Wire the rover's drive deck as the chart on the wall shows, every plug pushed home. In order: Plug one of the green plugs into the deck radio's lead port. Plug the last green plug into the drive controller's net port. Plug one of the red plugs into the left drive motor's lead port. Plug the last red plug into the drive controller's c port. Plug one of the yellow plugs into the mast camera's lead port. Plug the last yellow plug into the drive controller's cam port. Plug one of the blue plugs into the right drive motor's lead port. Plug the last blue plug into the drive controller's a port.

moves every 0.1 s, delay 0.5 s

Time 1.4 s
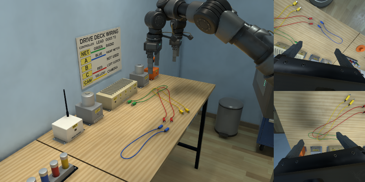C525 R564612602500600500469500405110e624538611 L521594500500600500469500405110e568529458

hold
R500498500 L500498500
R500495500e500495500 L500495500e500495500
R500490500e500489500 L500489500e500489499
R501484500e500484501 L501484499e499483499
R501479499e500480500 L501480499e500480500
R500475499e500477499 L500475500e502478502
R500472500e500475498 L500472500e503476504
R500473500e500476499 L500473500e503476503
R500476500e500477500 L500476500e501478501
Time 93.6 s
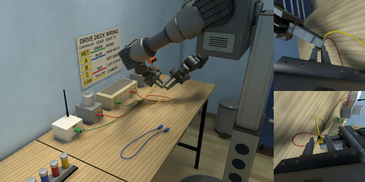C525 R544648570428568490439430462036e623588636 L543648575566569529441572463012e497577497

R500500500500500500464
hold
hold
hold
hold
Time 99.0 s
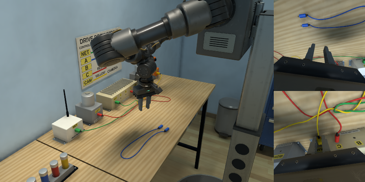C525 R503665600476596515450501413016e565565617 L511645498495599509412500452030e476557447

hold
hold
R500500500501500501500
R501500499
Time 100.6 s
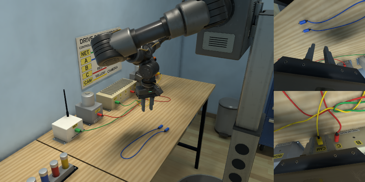C525 R504665599475596515450501413036e565565618 L518647497498600505402500478030e476558458

R553478479482502503500 L527521499495530502500e529520545
R555477483481503512500 L517524500497518501500e520520520
R553475485480504518500 L507522500
R552474485480504520500 L501514499
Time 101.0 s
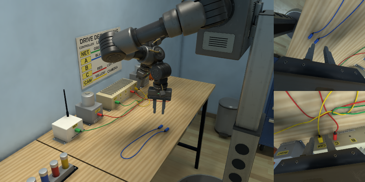C525 R510657596481598510450499413036e567561623 L533651497498600497406499534030e481562484

R550472485480504520500 L499506499
R547473486481504519500e600506520
R544475490483504518500
R534480493487503514500
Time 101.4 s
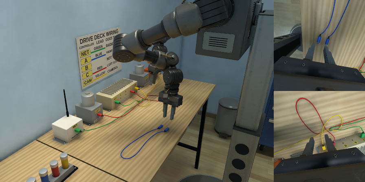C525 R529649588478597491449480416036e583561638 L542659497494600493423500564030e489568495

R523486495491502510500
R511493496494501506500 L499500499
hold
hold
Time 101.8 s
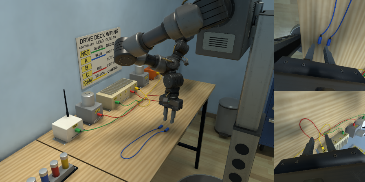C525 R549639583452582469454447429036e622566651 L542663496494600493424500565030e490571493

hold
hold
hold
hold
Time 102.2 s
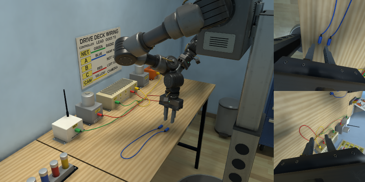C525 R559633581440569460461431439036e644565652 L542662496494600493424500565030e490571493

L501500500
hold
hold
hold
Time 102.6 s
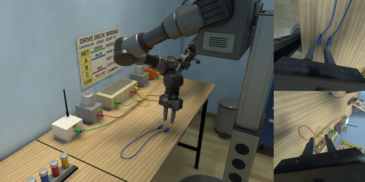C525 R559633581440569460461430440036e644565652 L542662496494600493424500565030e490571493

L501509500500501500500
L501517500500502500500
L500522499500502501500
L500520500e504516486
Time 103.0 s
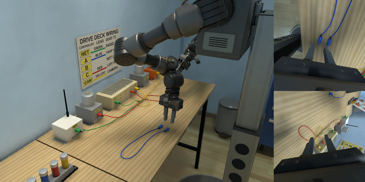C525 R559633581440569460461430440036e644565652 L542662496494600493424500565030e490571493

L500517500e503516482
L500514500e502513483
L500509499e501508490
hold
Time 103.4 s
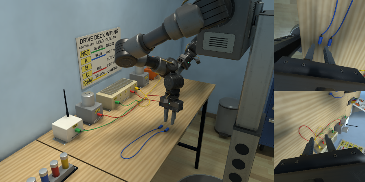C525 R559633581440569460461430440036e644565652 L542666497494600492425500566030e491573492

hold
hold
L500500500500501500470
hold
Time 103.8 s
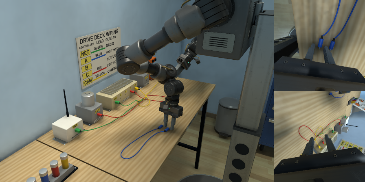C525 R559633581440569460461430440036e644565652 L542673497493599493425500566030e492579486

L500500500500500500500
hold
hold
hold
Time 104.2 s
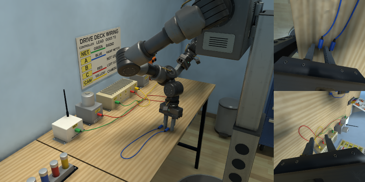C525 R559633581440569460461430440036e644565652 L542674497493599493425500566030e492580485

hold
hold
hold
hold
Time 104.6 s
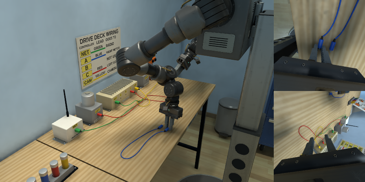C525 R559633581440569460461430440036e644565652 L542674497493599493425500567013e492580485

L500492500
L500479500
L501469509499494497500
L502467523498484493500
L502473537496475488500
L502481546495469485500
L502488551495467484500
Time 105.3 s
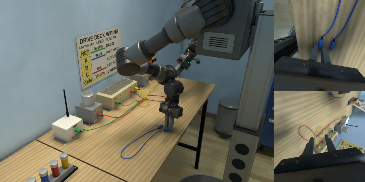C525 R559633581440569460461430440036e644565652 L542670497493600493425500567013e492578487

L502491553496466484500e496493499
L502491555497465483500
L502491555499465483500
L502491556502465484500
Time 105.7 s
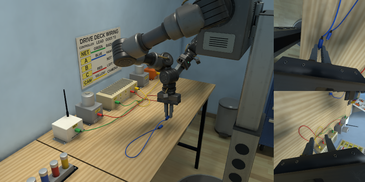C525 R559633581440569460461430440036e644565652 L543660507506599489412511546013e488571489

L501490557505466485500
R496504497 L500490558508465485500
R490511493 L499490558509465485500e506520483
R484519489 L498491556509466486500
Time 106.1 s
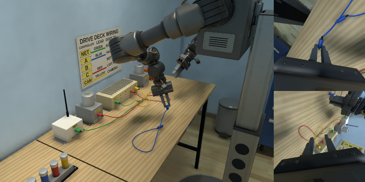C525 R559633581440569460461430440036e644565652 L544656531537593495407537494013e486568488

R480523486 L497491553509468488500
R480523486 L497492545508473490500
R482520488 L498494533506479492500
R485517490 L499497520504487495500
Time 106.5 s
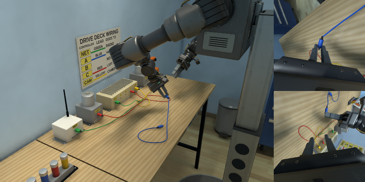C525 R557635580440569460461430440036e642567651 L544651555551582524429557458013e488575483

R487515491 L501499509
R491511493 L501500503501498500500
R496505497
hold
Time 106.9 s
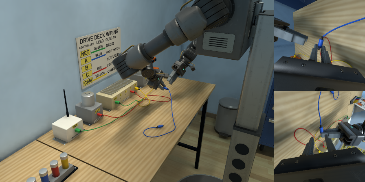C525 R550644574440569460461430440036e634576647 L543648573549571551458570443013e493583480

hold
hold
R500500500
R500500500500500500464
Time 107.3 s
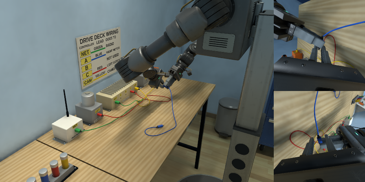C525 R546648571440569460461430440036e630580644 L543648576547569555463572442013e494585479

hold
hold
hold
hold
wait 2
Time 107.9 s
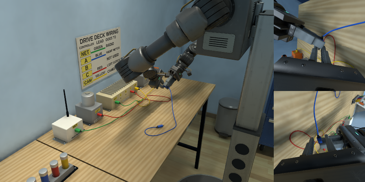C525 R546648572440569460461430440036e630580644 L543648576547569555462572442013e494585479

hold
L500500500500500500517
hold
hold
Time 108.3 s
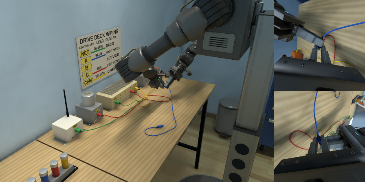C525 R546648572440569460461430440013e630580644 L543648576547569555462572442013e494585479

hold
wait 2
L497495496
L491487489
R499501507503500499500 L484481478499501502500e482483482
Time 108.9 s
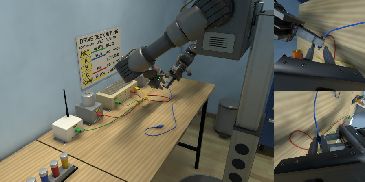C525 R546648572440569460461430440013e630580644 L543648576547569555462572442030e494585479

R496504519507499496500 L479480465497503505500
R494507536512499493500 L477487453494505509500
R491509550517499490500e475475513 L476497444492508514500
R491510561521499487500 L477504440490510517500
R490510565522499486500 L477506438489510518500
R490510567523499486500 L477506437489510518500e486476480
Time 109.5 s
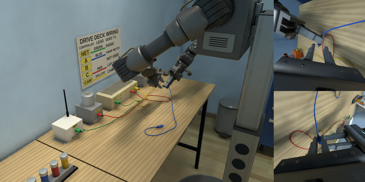C525 R546648572440569460461431439013e630580644 L540644571546570555461571441030e491582475

R490510567523499486500 L476506437489510518500
R489510563521499486500 L476505438489510518500
R487511555518499488500e464490493 L476505438489510518500
R484512544514500492500e468495491 L477505440489510518500
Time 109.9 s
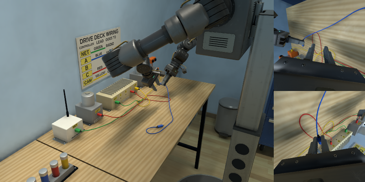C525 R542652594452585479454455424013e619569649 L529641547536584541442554440030e481570461

R480515531508500496500 L478504445490509516500
R479516521504500498500 L482503454492508513500
R481515514 L486502466494506510500e498490494
R486510508 L492502479496504507500e497490502
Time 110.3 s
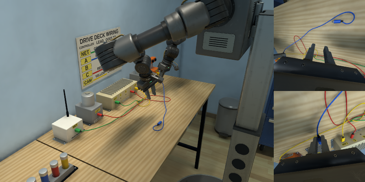C525 R538657620469595505450488414013e605564648 L520643522518595524423529443030e477562453

R493505504 Le498494504
L499500498499500501500
hold
hold
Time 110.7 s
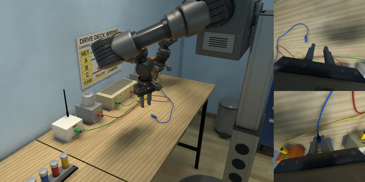C525 R530663632474596515450500414013e596565644 L512644502500599512413506450030e476559447

R500500500
R498500501
R497500502
R495500503
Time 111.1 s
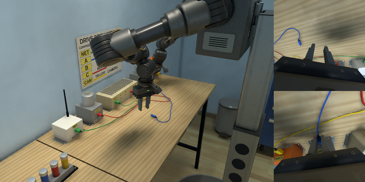C525 R527665634474595515450500414013e595566643 L510645498495599509412500452030e476557447

R495500503
R495500503
R495500502
R494500503
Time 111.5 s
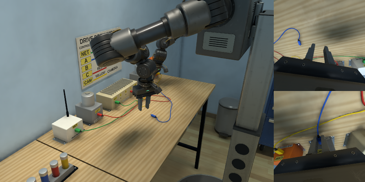C525 R527665634474595515450500414013e595566642 L510645498495599509412500452030e476557447

R494499504
R493499504
R492499505
R491499506
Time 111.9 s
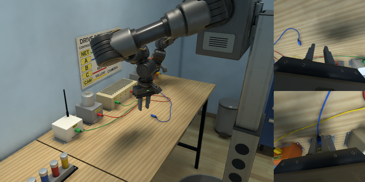C525 R525665635474595515450500413013e593566642 L510645498495599509412500452030e476557447

R489499506
R489499506501500501500
R499501501500500500500
R499500501501500501500
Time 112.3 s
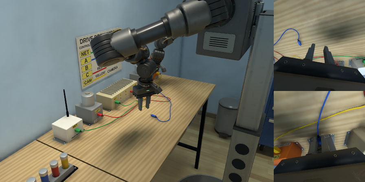C525 R524665636475596514450500413013e592566641 L510645498495599509412500452030e476557447

hold
R499500501500500501500
hold
hold
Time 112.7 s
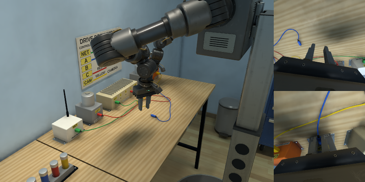C525 R523665636476596514450500413013e590566640 L511645498495599509412500452030e476557447

R500499500501500501500
R501499499
hold
hold
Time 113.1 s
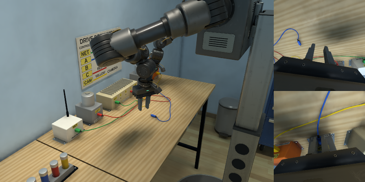C525 R523665636475596514450500413013e591566641 L510645498495599509412500452030e476557447

hold
hold
R501499499500500500517 L506503509502498501500
L512506520503496502500
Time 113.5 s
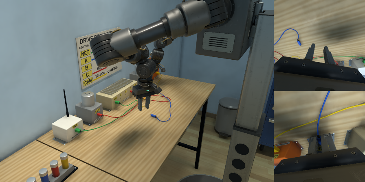C525 R523665636475596515450500413013e592566641 L510645498495599509412500452030e476557447

L520509533505494504500
R503497498 L523511541507493505500e507513557
R508486496499500499500 L527513546508492505500e513514564
R517475490498500496500 L526514547508491505500e519518562
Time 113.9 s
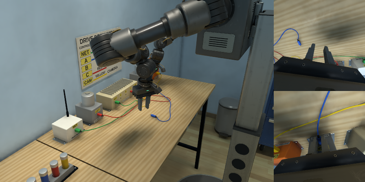C525 R523665636475596515450500413013e592566641 L510645498495599509412500452030e476557447

R533473480494499490500 L524519538507493504500e522524543
R549479468491496484500 L518525528505495503500e521527524
R556482461493491486500 L508526515503497502500e517527501
R556485458497486492500 L502521505e510521490
